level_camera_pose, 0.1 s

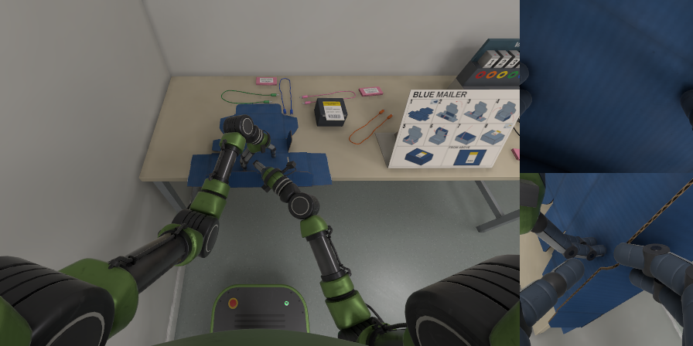R 7 691 439, -33 66 67, 62 69 -37, 28, tips 0 -26 146, 12 14 143, -12 25 147. L -5 759 535, -1 100 -1, 91 1 42, 116, tips 0 67 146, 12 -65 147, -12 -66 147. Base. Head 0 58. Camera 1577, 0 85 53, 100 0 0
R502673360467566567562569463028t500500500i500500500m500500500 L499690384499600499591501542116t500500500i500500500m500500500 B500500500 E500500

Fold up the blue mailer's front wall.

R502675366467567566562568462029t500501500i500502501m500499500 L498693383500600499591501542100t500490503i500516504m500511503
